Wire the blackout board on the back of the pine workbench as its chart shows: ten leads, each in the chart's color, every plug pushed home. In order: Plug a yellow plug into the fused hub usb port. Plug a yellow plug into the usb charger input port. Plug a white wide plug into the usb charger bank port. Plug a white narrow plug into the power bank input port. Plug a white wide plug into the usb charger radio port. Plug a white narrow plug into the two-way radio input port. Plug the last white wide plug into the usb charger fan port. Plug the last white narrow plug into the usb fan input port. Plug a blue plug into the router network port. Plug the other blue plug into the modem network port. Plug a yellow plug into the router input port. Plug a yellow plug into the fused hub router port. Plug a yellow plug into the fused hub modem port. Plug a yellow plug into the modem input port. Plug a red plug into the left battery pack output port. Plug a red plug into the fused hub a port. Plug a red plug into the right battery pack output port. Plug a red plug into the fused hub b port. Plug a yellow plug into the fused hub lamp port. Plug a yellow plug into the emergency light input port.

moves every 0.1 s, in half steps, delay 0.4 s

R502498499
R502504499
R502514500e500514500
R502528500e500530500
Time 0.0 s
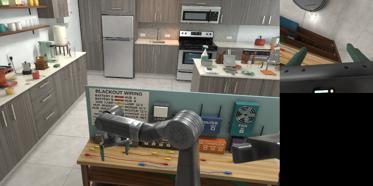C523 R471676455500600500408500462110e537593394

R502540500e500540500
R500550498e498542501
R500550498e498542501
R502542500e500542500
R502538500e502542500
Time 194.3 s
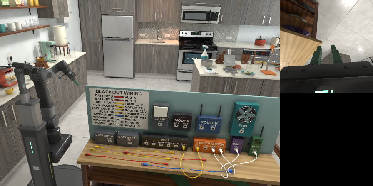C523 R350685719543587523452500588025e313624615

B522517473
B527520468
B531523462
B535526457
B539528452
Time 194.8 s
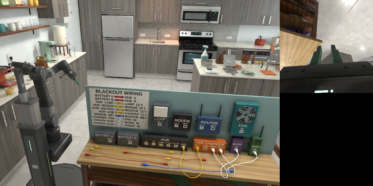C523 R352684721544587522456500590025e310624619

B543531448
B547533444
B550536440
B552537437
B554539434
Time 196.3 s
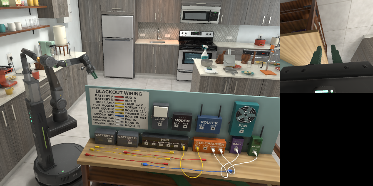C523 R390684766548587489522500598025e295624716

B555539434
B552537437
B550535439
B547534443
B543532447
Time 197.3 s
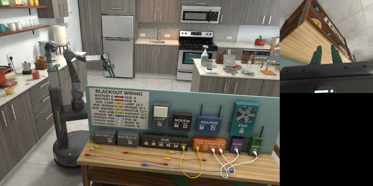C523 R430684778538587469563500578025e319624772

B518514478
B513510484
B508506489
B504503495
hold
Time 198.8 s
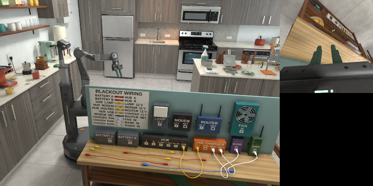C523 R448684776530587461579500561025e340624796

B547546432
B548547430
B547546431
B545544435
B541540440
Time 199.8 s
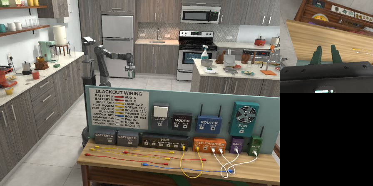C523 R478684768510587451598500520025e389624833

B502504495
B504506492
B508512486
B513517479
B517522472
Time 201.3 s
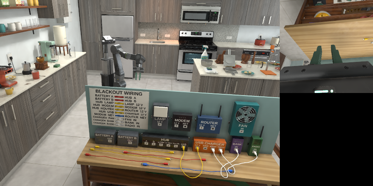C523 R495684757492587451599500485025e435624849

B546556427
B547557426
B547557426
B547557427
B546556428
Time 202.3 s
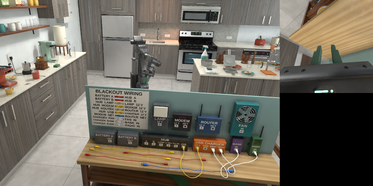C523 R513684733468587462577500436025e508624843

B534542446
B531539451
B527535456
B523530461
B519525467
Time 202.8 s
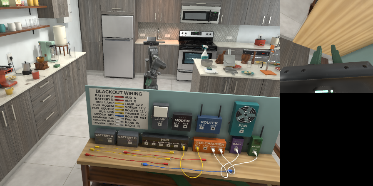C523 R516684721461587469562500422025e532624831

B516521474
B512516480
B508511487
B503505494
hold
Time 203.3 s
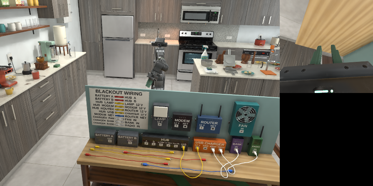C523 R516684712457587476549500413025e551624817

hold
hold
hold
R512506492500502500503
R527516484500506500500
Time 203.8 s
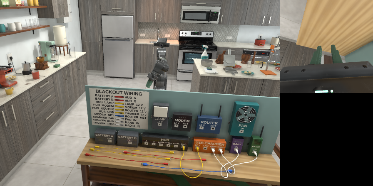C523 R516684711456587477547500412025e554624814

R546528470500510500500
R561538460500514500500
R575546451500516500500
R581548448500518500500
R581548448500518500500
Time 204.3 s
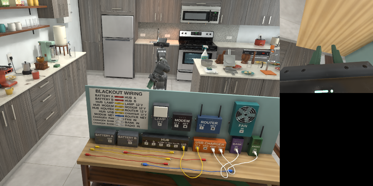C523 R521688707455587479543500410028e554624810

R581550448500518500500
R581550450499518498500
R581550450499518498500
R581548450500518500500
R581548448500518500500
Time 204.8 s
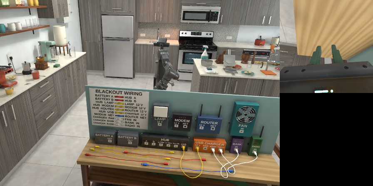C523 R543700694452587487528501404028e559625789

R579548450499518498500
R579548450499518498500
R579548450498518501500
R579548450498516501500
R574548454499516498500
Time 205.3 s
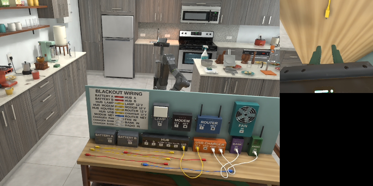C523 R563712681450587494512501401028e569630770

R569546457499516498500
R560544464500514500500
R552540471500512500500
R535530477500508500500
R519518486499506498500
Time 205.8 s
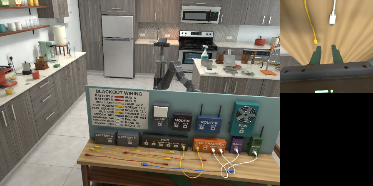C523 R585727666450587503494500400028e586646746

R509506495
hold
hold
hold
hold
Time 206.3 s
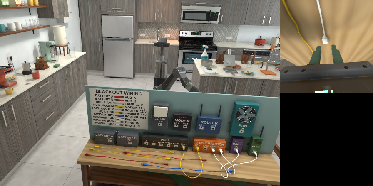C523 R594734661451587507487501401028e593654739

hold
R497498503
R495496504
hold
R499498502
hold
R499500502
R493506504
R489514505
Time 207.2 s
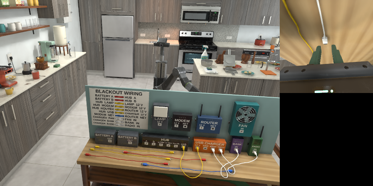C523 R594734661451587507487500401028e592654739

R485526506498502501500
R484534509
R487532506
R493526504
R497520503
R499512502
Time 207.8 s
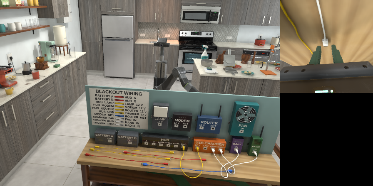C523 R592740662450587507486500401028e592654738

hold
hold
R498502501500500500472
hold
hold
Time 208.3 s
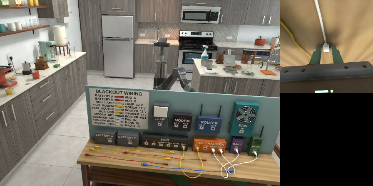C523 R591744662450587507486500401028e592655737

hold
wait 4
R498490501
R498474501
R497450503
R494430508501500502500
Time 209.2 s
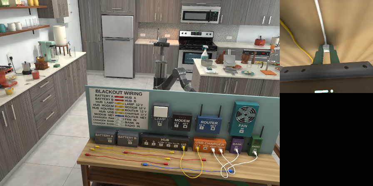C523 R591744663450586507486500401016e592655737

R485412515500496508500
R479402521501492512500
R473396529502488516500
R468392532501486518500
R464390533502486520500
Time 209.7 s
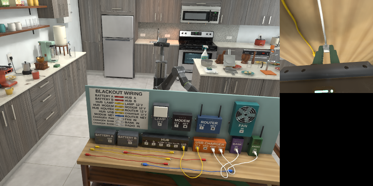C523 R590733663449586507486500401016e591652740

R464390533502488520500
R466392533500488521500
R466390533499486519500
R464390535499486519500
R464390535500486521500
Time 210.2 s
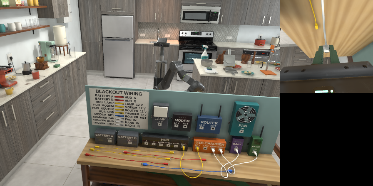C523 R581702671435576500499500400016e585641754

R466392533498486521500
R464392535497488520500
R461394538497488520500
R458396541495486520500
R454400544495486520500
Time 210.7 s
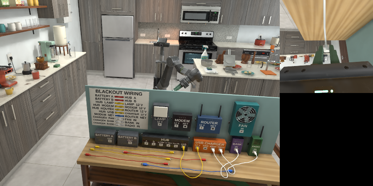C523 R573672680423563490513500401016e578633767

R454400549495486520500
R454402549495488520500
R453402547495488518500
R453402547495486518500
R453400547493486519500
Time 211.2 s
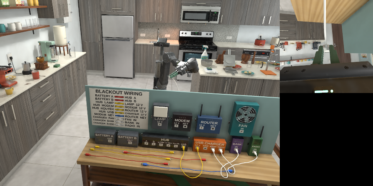C523 R563648689415549479524500403016e571628779

R456400548493486519500
R455402546493488519500
R457406546493488519500
R462414540492488517500
R471434531493490512500
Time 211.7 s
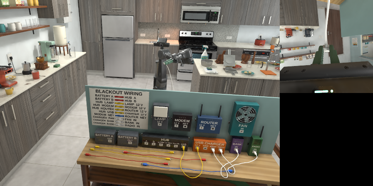C523 R551621702412533466536500407016e559624796

R481456520496494507500
R490478509497498505500
hold
hold
hold
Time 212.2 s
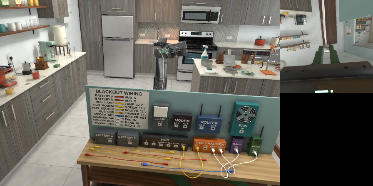C523 R541599712413518455546500411016e551624809

hold
hold
R499502498
hold
hold
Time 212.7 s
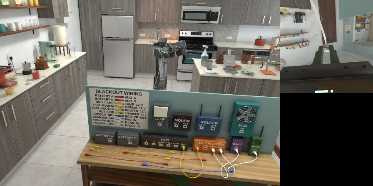C523 R541598713412517455546500411016e550624810

R500500500
hold
hold
B498497504
B494492510
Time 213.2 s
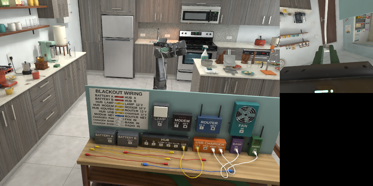C523 R541598712412517455546500411016e550624810

B490486516
B487481523
B484475530
B480470536
B477465541
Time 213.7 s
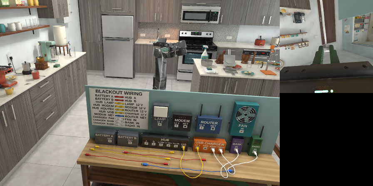C523 R541598714414517452548500412016e548624813

B475461546
B472456552
B470452557
B468448561
B466445564
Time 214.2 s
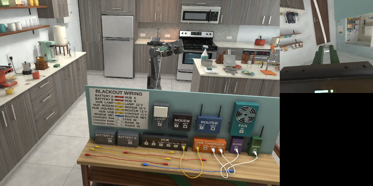C523 R540598726421517441560500420016e533624824

B464443567
B463441570
B463439572
B462437573
B462437574
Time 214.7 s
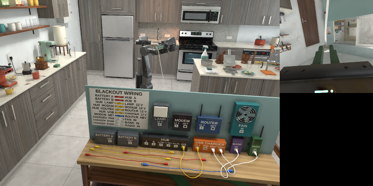C523 R535598744437517424577500436016e505624837

B462437574
B462437573
B462438572
B463440571
B464442568
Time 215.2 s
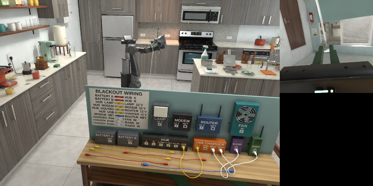C523 R525598761457517411590500457016e477624844

B466445565
B467448562
B469451558
B471455554
B474459549
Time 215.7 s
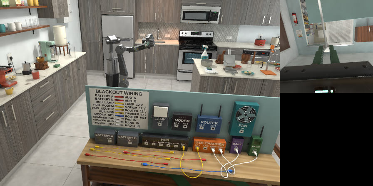C523 R508598777484517403599500484016e435624843

B477463543
B480468537
B482474532
B485479526
B489485519
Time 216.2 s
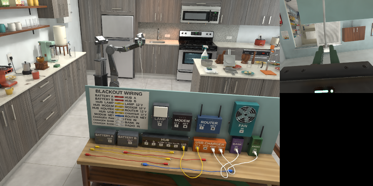C523 R494598785503517401600500503016e410624835

B494490512
B497495506
B496496506
B491490513
B484481525
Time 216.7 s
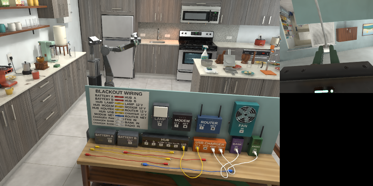C523 R488598787512517402599500512016e400624830

B477472537
B471464548
B467457556
B464452563
B461449567
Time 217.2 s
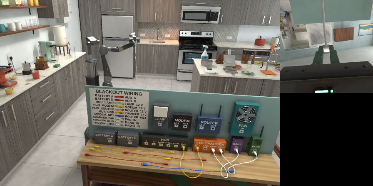C523 R483598791519517403598500519016e391624827

B460448569
B460447569
B461449568
B463452564
B466457557
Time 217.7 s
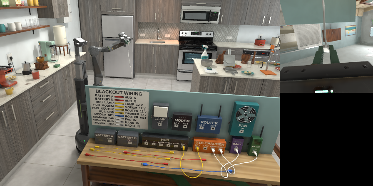C523 R463598797541517410591500541016e366624811

B471463549
B477471539
B483479528
B490488517
hold
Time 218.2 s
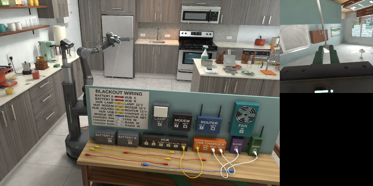C523 R443598798560517422579500561016e345624791

hold
hold
hold
hold
hold
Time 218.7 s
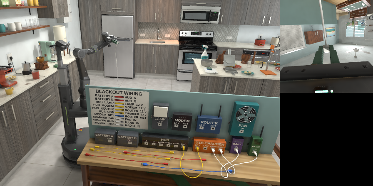C523 R439598799564517425576500565016e341624785

B498498503
B494495508
B489491514
B484487519
B480483525
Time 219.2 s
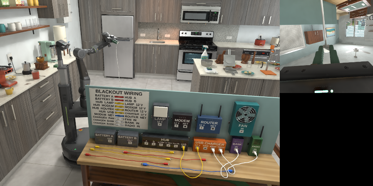C523 R439598799565517425576500565016e341624785

B476480531
B472476537
B467472542
B464469546
B461466551
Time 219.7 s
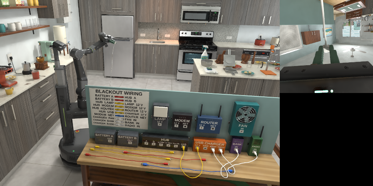C523 R430598799570517431570500571016e333624777

B458463555
B455460559
B452457562
B450455565
B448454568
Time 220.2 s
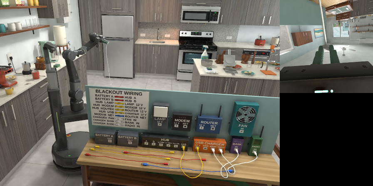C523 R409598796581517444556500583016e319624758

B447452570
B446451572
B446450572
B445450573
B445450573
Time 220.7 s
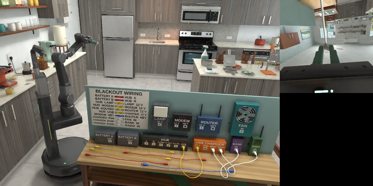C523 R383598786593517466534500594016e305624727

B445450573
B446450571
B447452570
B448453568
B450455566
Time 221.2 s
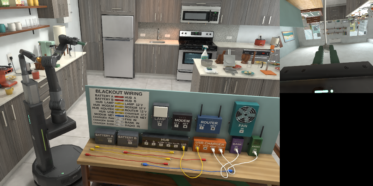C523 R358598768598517492508500600016e298624690

B452457563
B455460560
B458462556
B460465551
B463469547
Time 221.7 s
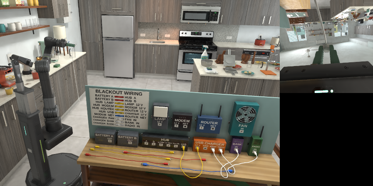C523 R341598748597517515485500599016e301624662

B467472542
B472475537
B475479532
B479483527
B484487521
